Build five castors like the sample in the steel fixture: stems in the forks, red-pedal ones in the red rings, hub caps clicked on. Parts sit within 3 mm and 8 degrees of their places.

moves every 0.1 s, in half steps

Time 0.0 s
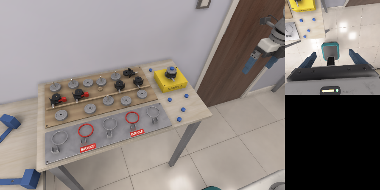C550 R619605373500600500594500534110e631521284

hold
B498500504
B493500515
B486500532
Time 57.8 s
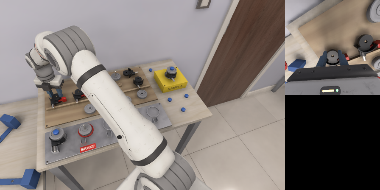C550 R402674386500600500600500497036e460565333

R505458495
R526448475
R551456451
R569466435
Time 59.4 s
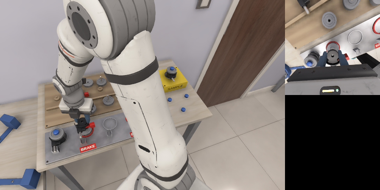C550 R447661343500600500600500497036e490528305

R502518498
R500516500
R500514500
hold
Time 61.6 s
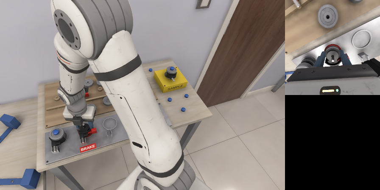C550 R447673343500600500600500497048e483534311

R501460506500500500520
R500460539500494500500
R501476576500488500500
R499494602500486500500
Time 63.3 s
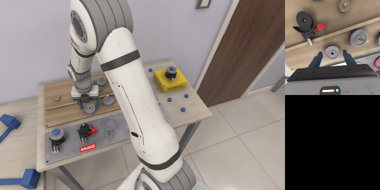C550 R447673370500600500599500511068e483541326

R498520502
R500508498
hold
hold
R500500500500500500475
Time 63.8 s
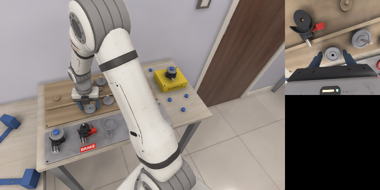C550 R447676370500600500599500511068e482542327

hold
hold
hold
hold
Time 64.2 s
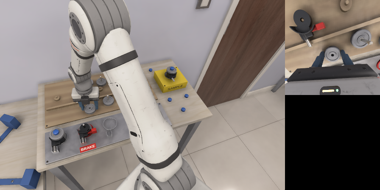C550 R447676370500600500599500511055e482543327

hold
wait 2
R501478496
R500454490
R501432467
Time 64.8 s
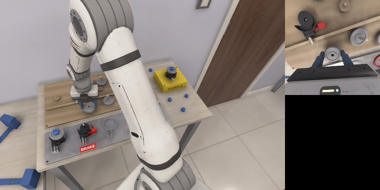C550 R447670369500600500599500511055e484540325

R502428443
R502436419
R503450405
R502470402
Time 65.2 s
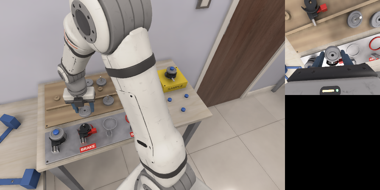C550 R447658353500600500599500511055e490531311

R502486413
R500504441
R500518469
R500524490
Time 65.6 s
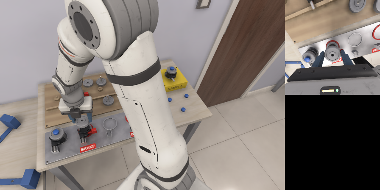C550 R447660342500600500599500511055e491528304

R500520498
R500516500
R500514500
R500510500
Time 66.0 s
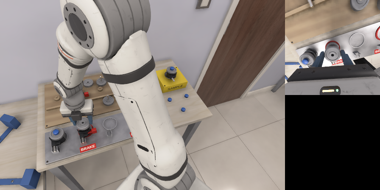C550 R447663342500600499599500511055e489529306

hold
hold
R500498500
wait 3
R500514500
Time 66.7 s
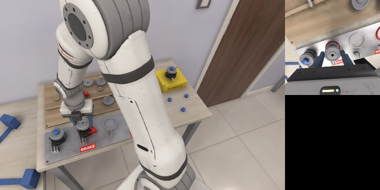C550 R447663342500600500599500511055e489529306

R500526500
R500528500
R500520500
R500510500
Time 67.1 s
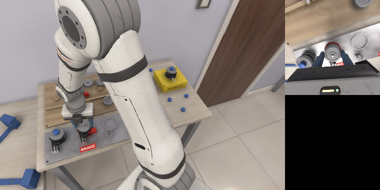C550 R447668342500600500599500511055e486531308

hold
R500502500
hold
hold
R500502500500500500512
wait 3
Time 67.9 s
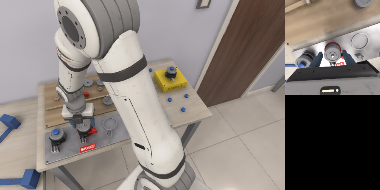C550 R447669342500600499599500511067e486532309

hold
hold
R502478500500500500466
R507456504
R528440514
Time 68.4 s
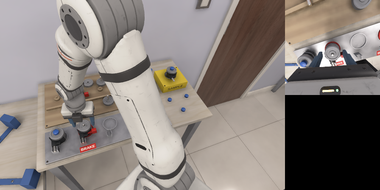C550 R447665342500600500599500511065e488530307

R554440525
R578454539
R591472545
R596492548
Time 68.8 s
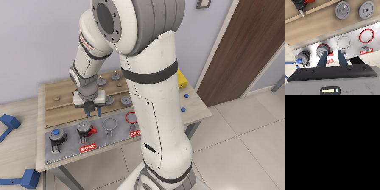C550 R461655349499600499599501511033e500525303

R598502551
R600510551
R600512549
R598514549
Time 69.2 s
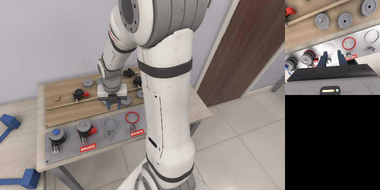C550 R481656359499600499599501511033e508525307

R598516551
R600516551
R600516551
R600514551
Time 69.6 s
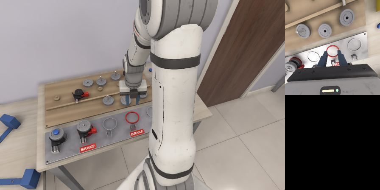C550 R501659368499600499599501511033e514526314

R598514551
R598516551
R598516551
R600518551
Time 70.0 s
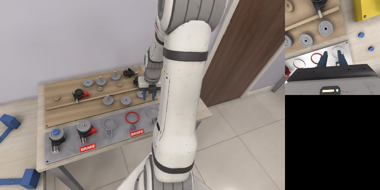C550 R521662378499600500599501511033e522529322

R600520549
R598524549
R592530548
R575536540
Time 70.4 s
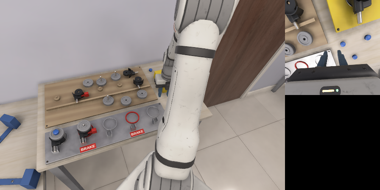C550 R540666388499600500599501511033e531535331

R555538530
R531532517
R513524507
hold
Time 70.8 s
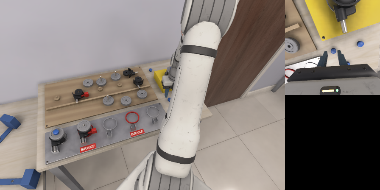C550 R548673392500600500599500511033e536540337

hold
hold
R504518499
R507532497
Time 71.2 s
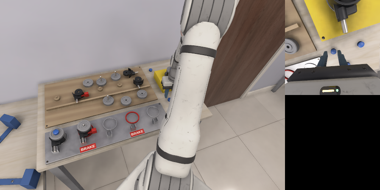C550 R548674392500600500599500511033e536540338

R507534497
R502522498
hold
hold
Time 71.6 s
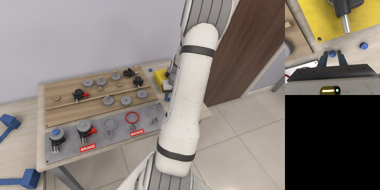C550 R549679391500600500599500511033e537543341

R500500500
R500500500500500500477
hold
hold
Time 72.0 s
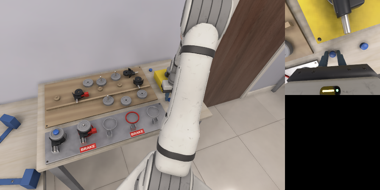C550 R549679391500600500599500511023e537543341

hold
hold
hold
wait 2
R498478498
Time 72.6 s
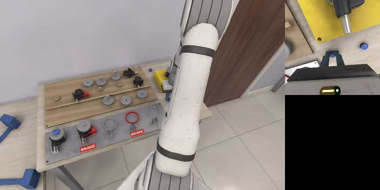C550 R549679391500600500599500511021e537543341

R493454496
R472432486
R448430473
R422448461
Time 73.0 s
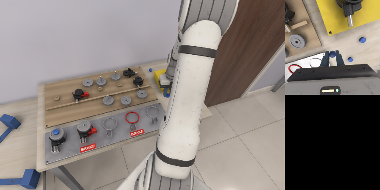C550 R542666388500600500599500511021e533536332

R406470452
R398486448
R394490448
R395492446
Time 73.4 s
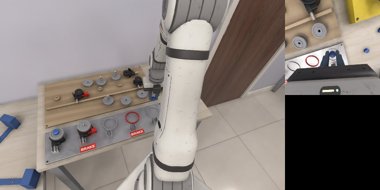C550 R521663378501600500599499511021e523530323

R394492448
R394492448
R394492448
R394494448
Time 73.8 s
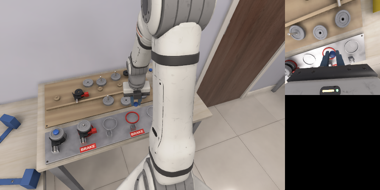C550 R500662367501600500599499511021e514527316

R394492448
R394492448
R394492448
R394494449
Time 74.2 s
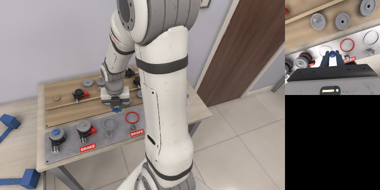C550 R479660357501600500599499511021e506526310

R394492449
R394494448
R396496448
R403500453
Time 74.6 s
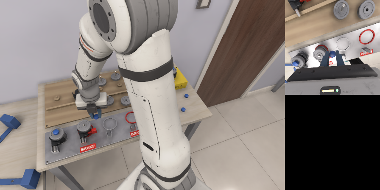C550 R458659347501600500599500511021e498526305

R416504460
R440510473
R464516484
R485518495
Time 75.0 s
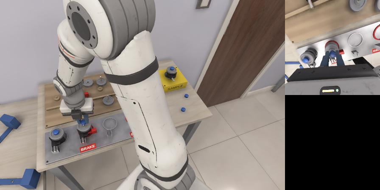C550 R447661342500600500599500511021e491528305

R495518497
R500516500
R500516500
hold
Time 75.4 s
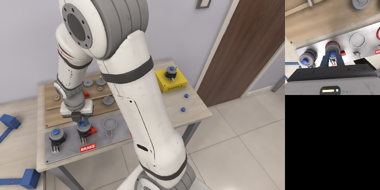C550 R447664342500600499599500511021e488530306

hold
hold
hold
R500504500
R500510500
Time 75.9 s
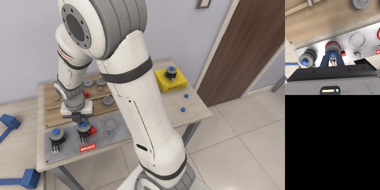C550 R447665342500600499599500511021e488530307

R500514500
R500518500
R500518500
hold
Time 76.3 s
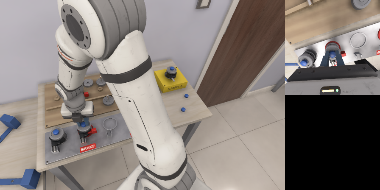C550 R447665342500600500599500511021e487530307

R500508500
R500498500
R500494500
R500492500
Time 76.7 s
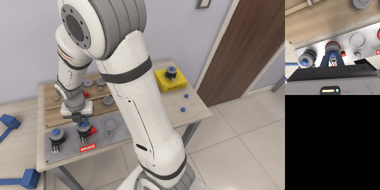C550 R447665342500600499599500511021e488530307

R500492500
hold
hold
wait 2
R500504500
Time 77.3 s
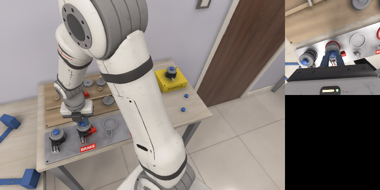C550 R447664342500600500599500511021e488530306

R500508500500500500512
hold
R500502500
hold
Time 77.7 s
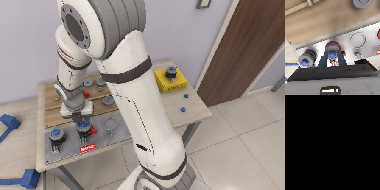C550 R447665342500600500599500511033e488530307

hold
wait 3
R500478502500500500535
R500454508
R503438533502506500500
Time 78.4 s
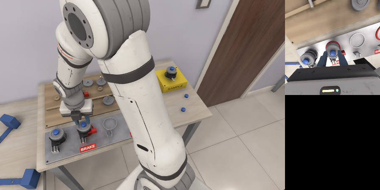C550 R447661342500600500599500511039e490529305

R508440561500512500500
R508464591500516500500
R508490610500518500500
R509508616500520498500
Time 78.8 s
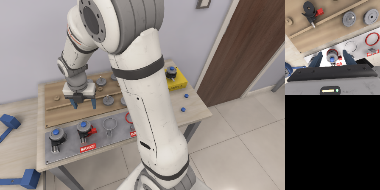C550 R448653359499600500600501501068e493529309

R508512618500520498500
R511512617500520500500
R511512617502520500500
R511512617502520500500
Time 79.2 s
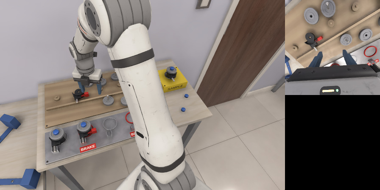C550 R450655379500600499599500489068e491536324

R509514616502520500500
R509516616502520500500
R509518612500520498500
R508518598500518498500
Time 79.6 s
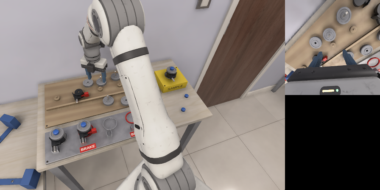C550 R453659406500600499596500473068e489547338

R505520577502514500500
R503518544502508500500
R502516519
R501508506
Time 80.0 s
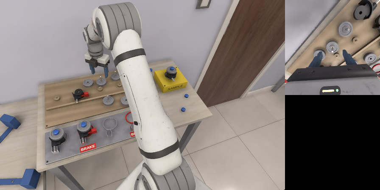C550 R454662416500600499594500467068e489554345

hold
hold
R500500498
hold
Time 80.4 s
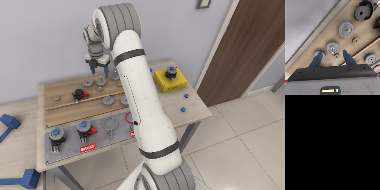C550 R454663416500600500594500467068e488555346

hold
R500524500
R500548498
R500558498
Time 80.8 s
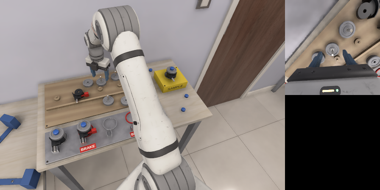C550 R454669416500600500594500467068e488557347

R500548500
R500532500
R500522500
R500510500
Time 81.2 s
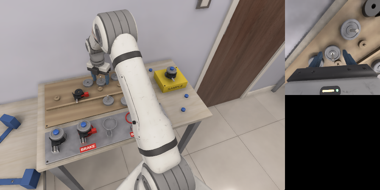C550 R454675416500600500594500467068e486560350

hold
hold
R500500500500500500476
R500500500
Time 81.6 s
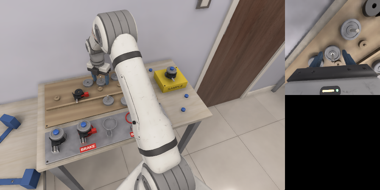C550 R454676416500600500594500467060e486561350

hold
hold
hold
hold
R500478498500500500490
